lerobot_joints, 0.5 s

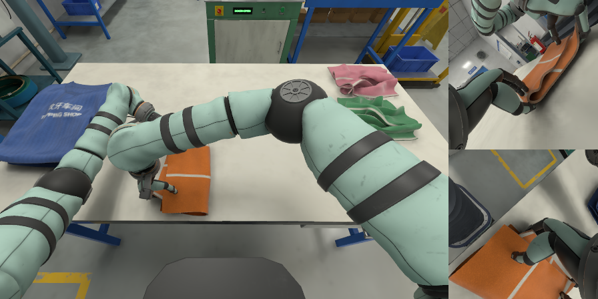R joints 104 1 -91 76 116 -83 30, 348 150 825, -1 -57 -82, 0 82 -57, 22, tips 13 21 104, 18 56 105, 4 56 105. L joints 54 28 -15 56 149 -133 -44, 514 152 825, -20 -42 -88, 38 80 -47, 25, tips 13 -21 105, 18 -58 105, 4 -58 106. Torso joints 200. Base. Head 0 46. Camera 165 2 1308, 56 0 -83, 0 -100 0
{"right_j1.pos": 104.1, "right_j2.pos": 0.5, "right_j3.pos": -90.7, "right_j4.pos": 76.3, "right_j5.pos": 116.5, "right_j6.pos": -83.2, "right_j7.pos": 30.4, "right_grip.pos": 28, "right_thumb_x.pos": 12.5, "right_thumb_y.pos": 21.0, "right_thumb_z.pos": 104.1, "right_index_x.pos": 17.8, "right_index_y.pos": 56.1, "right_index_z.pos": 104.6, "right_middle_x.pos": 3.8, "right_middle_y.pos": 55.8, "right_middle_z.pos": 104.6, "left_j1.pos": 53.6, "left_j2.pos": 28.5, "left_j3.pos": -14.8, "left_j4.pos": 55.7, "left_j5.pos": 149.4, "left_j6.pos": -133.2, "left_j7.pos": -43.5, "left_grip.pos": 30, "left_thumb_x.pos": 12.7, "left_thumb_y.pos": -20.7, "left_thumb_z.pos": 104.5, "left_index_x.pos": 17.9, "left_index_y.pos": -57.9, "left_index_z.pos": 105.3, "left_middle_x.pos": 3.6, "left_middle_y.pos": -57.9, "left_middle_z.pos": 105.5, "t1.pos": 199.9, "forward.pos": 0.0, "left.pos": 0.0, "turn_left.pos": 0.0, "pan.pos": 0.0, "tilt.pos": 45.7}

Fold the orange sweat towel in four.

{"right_j1.pos": 104.1, "right_j2.pos": -2.7, "right_j3.pos": -90.1, "right_j4.pos": 71.5, "right_j5.pos": 117.2, "right_j6.pos": -83.9, "right_j7.pos": 29.0, "right_grip.pos": 31, "right_thumb_x.pos": 12.6, "right_thumb_y.pos": 20.3, "right_thumb_z.pos": 104.0, "right_index_x.pos": 17.8, "right_index_y.pos": 58.6, "right_index_z.pos": 105.7, "right_middle_x.pos": 2.6, "right_middle_y.pos": 59.4, "right_middle_z.pos": 105.4, "left_j1.pos": 54.9, "left_j2.pos": 29.2, "left_j3.pos": -15.0, "left_j4.pos": 52.2, "left_j5.pos": 150.9, "left_j6.pos": -135.2, "left_j7.pos": -44.6, "left_grip.pos": 30, "left_thumb_x.pos": 12.4, "left_thumb_y.pos": -20.1, "left_thumb_z.pos": 104.7, "left_index_x.pos": 17.8, "left_index_y.pos": -58.4, "left_index_z.pos": 105.4, "left_middle_x.pos": 3.7, "left_middle_y.pos": -57.7, "left_middle_z.pos": 105.5, "t1.pos": 199.8, "forward.pos": 0.1, "left.pos": 0.0, "turn_left.pos": 0.0, "pan.pos": 0.0, "tilt.pos": 45.6}
